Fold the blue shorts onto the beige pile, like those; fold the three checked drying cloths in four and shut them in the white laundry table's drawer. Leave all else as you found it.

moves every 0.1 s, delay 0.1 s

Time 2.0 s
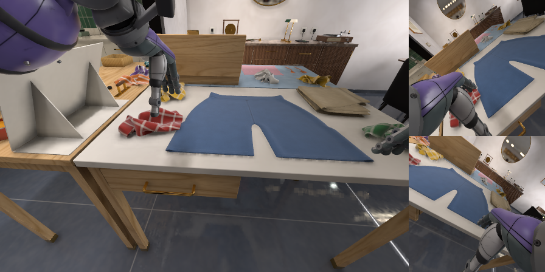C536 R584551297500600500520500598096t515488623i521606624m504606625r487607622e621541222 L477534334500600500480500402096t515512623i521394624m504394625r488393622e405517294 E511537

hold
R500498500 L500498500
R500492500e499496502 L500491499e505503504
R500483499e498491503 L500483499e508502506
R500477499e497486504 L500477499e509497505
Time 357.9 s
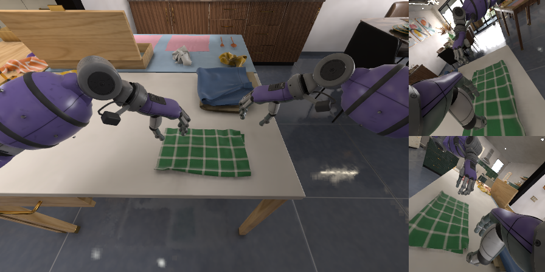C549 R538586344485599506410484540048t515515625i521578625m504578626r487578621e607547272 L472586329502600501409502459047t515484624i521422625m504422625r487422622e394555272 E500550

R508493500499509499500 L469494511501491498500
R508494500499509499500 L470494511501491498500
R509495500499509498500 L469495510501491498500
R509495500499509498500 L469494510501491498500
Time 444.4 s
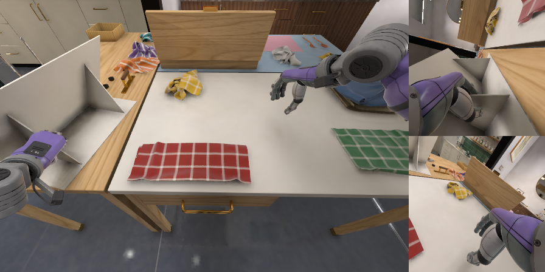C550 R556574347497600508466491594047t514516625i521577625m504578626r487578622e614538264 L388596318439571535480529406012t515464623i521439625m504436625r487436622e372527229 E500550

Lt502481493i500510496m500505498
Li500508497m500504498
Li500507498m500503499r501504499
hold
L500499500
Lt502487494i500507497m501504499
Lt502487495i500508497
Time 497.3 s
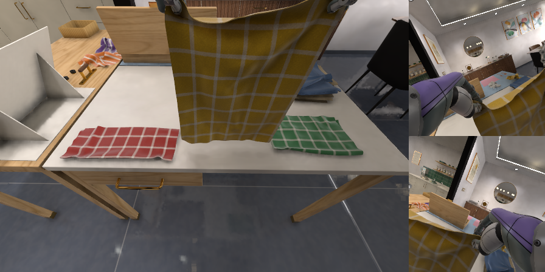C550 R549513331474589538494459591000t516543622i521557624m504555624r487553622e617524260 L487513331529588538493541409000t514456623i521445625m504445624r487450622e402512285 E500550

R499513484495501497500 L496512484494496504500
R499516491496501498500 L497516491496497503500
R499518500 L498518500
R500516511 L499517511500499501500
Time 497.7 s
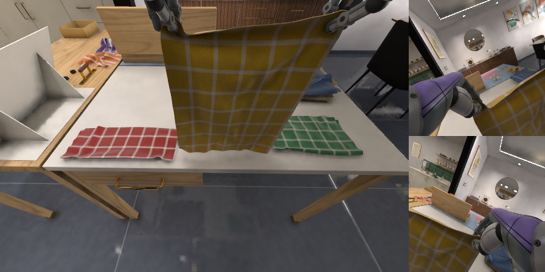C549 R549519326477591533495465593000t516543622i521557624m504555624r487553622e618524258 L486519325523591533495535407000t514456623i521445625m504445624r487450622e403510286 E500550

R500513518501500500500 L499512518
R500510522502500500500 L500511522501500500500
R500510522 L500511522502500500500e499508501
R500512522 L499512522
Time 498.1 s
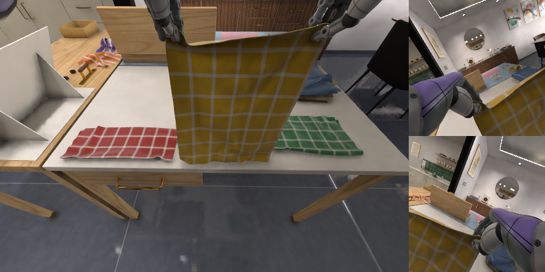C550 R549524333477591534495464593000t516543622i521557624m504555624r487553622e618527259 L486524333522591534495536407000t514456623i521445625m504444624r487450622e403515287 E500550

R500514520501500500500 L499513520
R501516519 L500515519
R501516518 L500516518
R500517518e497506505 L500517518
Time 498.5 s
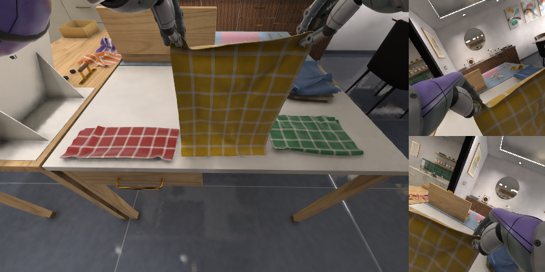C550 R549530341477591535495463593000t516543622i521557624m504555624r487553622e616530262 L486530341522591535495537407000t514456623i521445625m504444624r487450622e403518287 E500550

R500517517e497503504 L500517517
R500517517 L500518517
R500518516 L500518516
R500519517 L500519516
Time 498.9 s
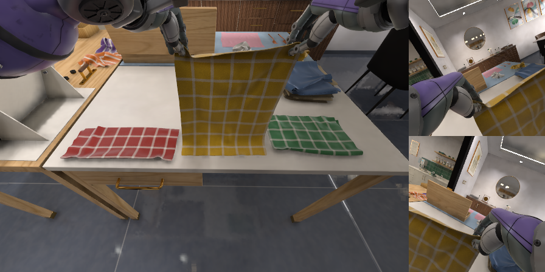C549 R549538349477591535495463593000t516544622i521557624m504555624r487553622e615534265 L486538349522591535495537407000t514456623i521445625m504444624r487450622e403524289 E500550

R500518517 L500518517
R500517517 L500517517
R500518517 L500518518
R500517517 L499517518e503507502
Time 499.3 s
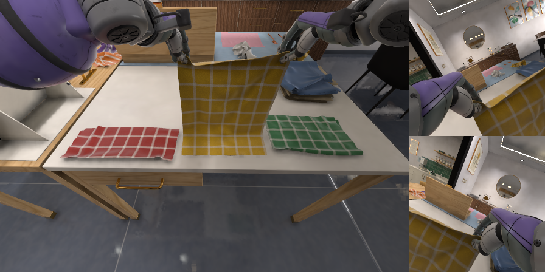C550 R549545356477591535495463593000t516544622i521557624m504555624r487553622e613536267 L486545355522591535495537407000t514456623i521445625m504444624r487450622e404528289 E500550

R500517517 L499517517e503506502
R500517518 L500516518e503507502
R501516518 L500517518
R500517518 L500517518
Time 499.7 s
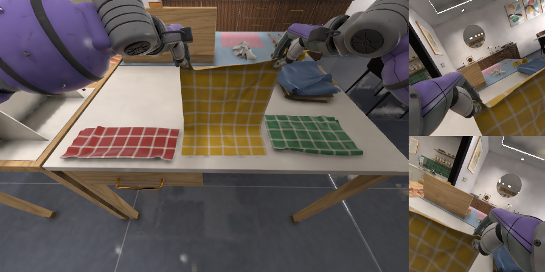C549 R549552363477591535495463593000t516544622i521557624m504555624r487553622e611540270 L486552363522591535495537407000t514456623i521445625m504444624r487450622e406531290 E500550

R500517518 L500516517
R500516518 L500516518
R501516518 L500517518
R500517518 L500517518
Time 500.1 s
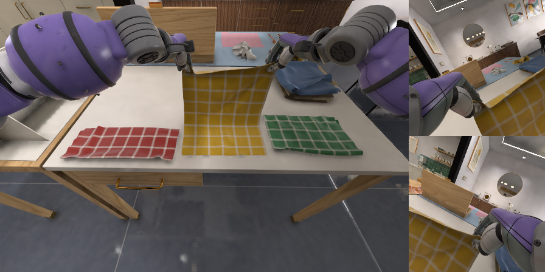C549 R549559371477591535495463593000t516544622i521557625m504555624r487553622e607543273 L486559371522591535495537407000t514456623i521445625m504444624r487450622e409535292 E500550

R500517518 L499517518
R500515516 L499514517
R500512514 L500512514
R500509511 L500509510e504501502
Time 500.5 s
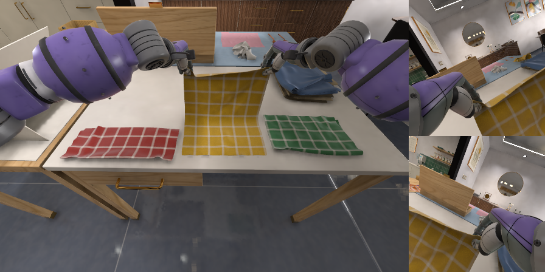C550 R549565378477591535495463593000t516544622i521557625m504555624r487553622e603546277 L485565378522591535495537407000t514456623i521445625m504444624r487450622e412538293 E500550

R500506507 L500506507
R501503504 L499502504
hold
R500500500 L500500500
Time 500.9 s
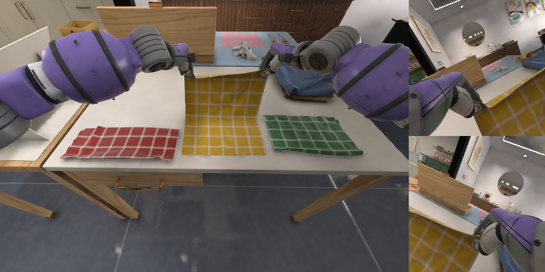C550 R549568381477591535495463593000t516544622i521557625m504555624r487553622e601547279 L485568380522591535495537407000t514456623i521445625m504444624r487450622e414538294 E500550

hold
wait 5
R500501497 L499501497501500500500
R499502494501500500500 L498502494
R498503490502500500500e507500493 L497504490501500500500
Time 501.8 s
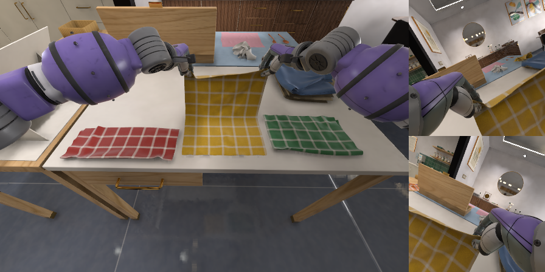C550 R549568380477591535495463593000t516544622i521557625m504555624r487553622e602547278 L485568379522591536495538408000t514456623i521445625m504444624r487450622e413539294 E500550

R497505487502500500500 L497505487502500500500
R497507483502500500500 L498508483502500500500
R498509482502500500500 L498509482502500500500
R499511481502500500500 L499511482502500500500
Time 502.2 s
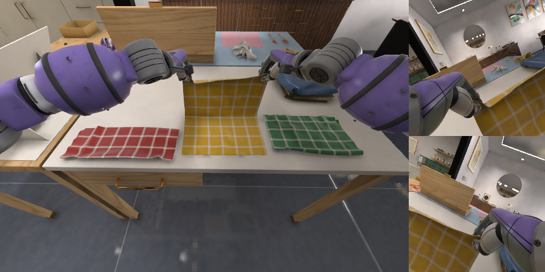C550 R548570374477590538495460591000t516544622i521557625m504555624r487553622e605548274 L484570374522590538496540409000t514456623i521445625m504444624r487450622e410541291 E500550

R500513482502500500500 L499513482502500500500
R500514483502500500500 L500514483502500500500
R500515484502500500500 L500515483502500500500e494508493
R500515484502500499500 L500515483502500500500
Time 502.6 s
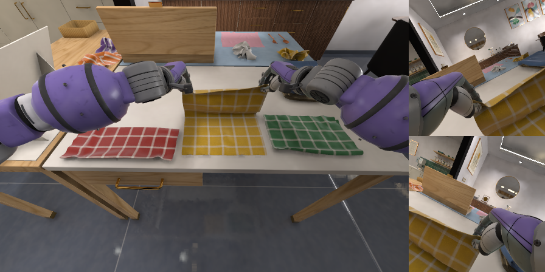C550 R547575367477588541495457590000t516544622i521557625m504555624r487553622e608551268 L484575366522588541496543410000t514456623i521445625m504444624r487450622e406546288 E500550

R500515484502500499500 L500514484502500501500
R500516483502501499500 L500516484502499501500
R500515484502501500500 L500516484502499501500
R500515484502500500500 L500515484502500500500
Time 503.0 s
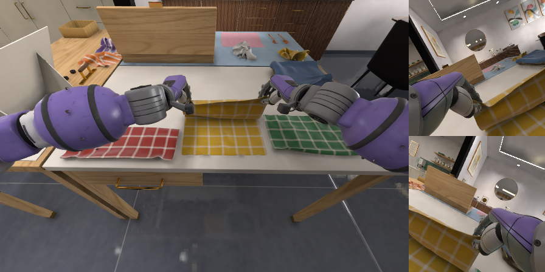C550 R548582360479587544495454589000t516544622i521557625m504555624r487553622e611554263 L484582360521587544496546411000t514456623i521445625m504444624r487450622e404550285 E500550

R500515483502500499500 L500515484502500501500
R500514484503500499500 L500515484503499501500
R500515484502501499500 L500515484503499501500e498509494
R500516483502501499500 L500515483502499501500
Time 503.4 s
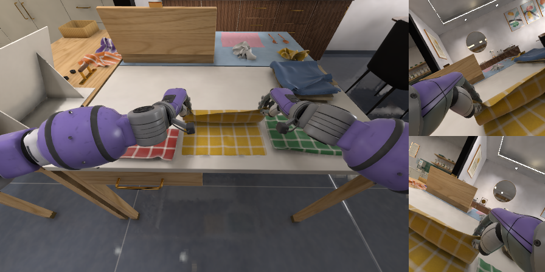C549 R548587353479586547495451587000t516544622i521557625m504555624r487553622e612557257 L484588353520586548496549413000t514456623i521445625m504444624r487450622e403555281 E500550

R500515483502501499500e503503488 L500514484502499501500
R500515483503500499500 L501515483502500501500
R500514484503500499500 L500515483503500501500
R500515483503501499500 L500515482503499501500
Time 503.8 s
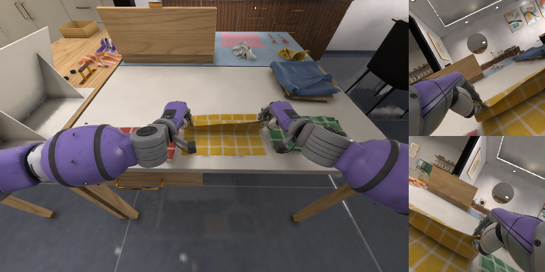C549 R548594347481584551495448585000t516544622i521557625m504555624r487553622e614559251 L484594347519584550496552415000t514456623i521445625m504444624r487450622e402559279 E500550

R500514483503501499500 L500514483503499501500
R500513484503501499500 L501512485503499501500
R500511487 L500511487503499501500
R500508490502500500500 L500508490
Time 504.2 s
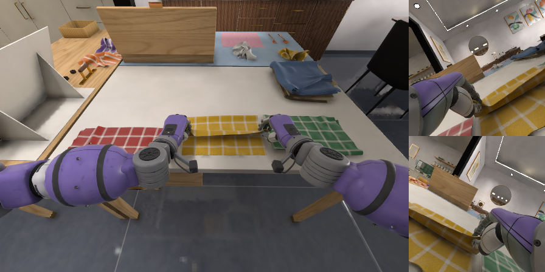C549 R548599340483582554496444583000t516544622i521557625m504555624r487553622e614562246 L484599340517582555496556417000t514456623i521445625m504444625r487450622e402564275 E500550

R500506493 L500506493501500500500
R500503496501500500500 L500503496
R500501499
hold
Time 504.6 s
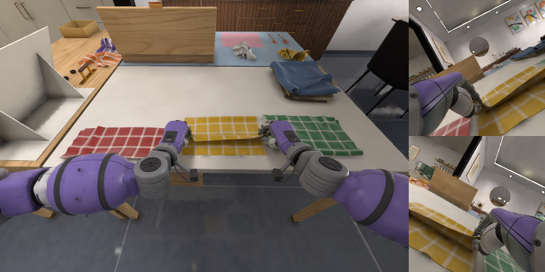C549 R548601338483581556495443582000t516544622i521557625m504555624r487553622e614563243 L484601337517581556496557418000t514456623i521445625m504444625r487450622e402567273 E500550

hold
hold
hold
R501500500 L500500501
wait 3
R501501499 L500501499501500500500
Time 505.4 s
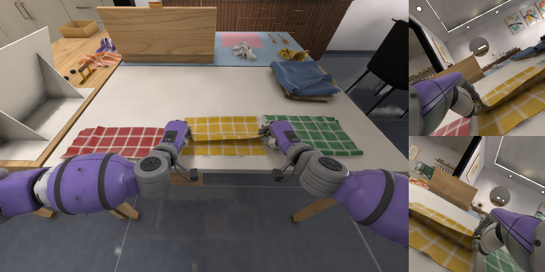C550 R548601338483581556496443582000t516544622i521557625m504555624r487553622e614563243 L484601338517581556496557418000t514456623i521445625m504444625r487450622e402567273 E500550

R501502497501500499500 L500503497
R500504495 L500505494e500501500
R500505493501501499500 L500505492501499501500
R500506491 L500506491
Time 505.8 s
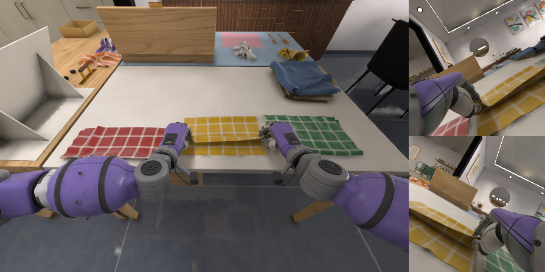C549 R548602336483581557495442581000t516544622i521557625m504555624r487553622e615563242 L484602336516581557496558419000t514456623i521445625m504444625r487450622e402567273 E500550

R500506490501501499500 L500506490501499501500
R500506489 L500506490
R499505491500501499500 L500505491500499501500t503485494
R500504493500501499500 L500505493500499501500
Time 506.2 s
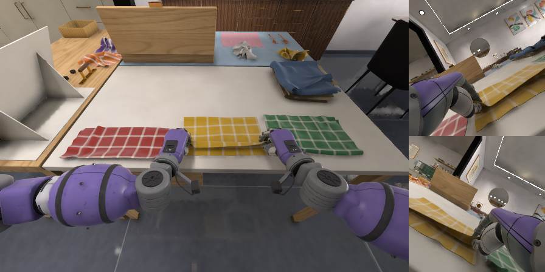C549 R548604332485580558496441581000t516544622i521557625m504555624r487553622e615564239 L484604332515580558496559419000t514456623i521445625m504444625r487450622e402569271 E500550

R500503495 L500503495
L500501498500500501500
hold
hold
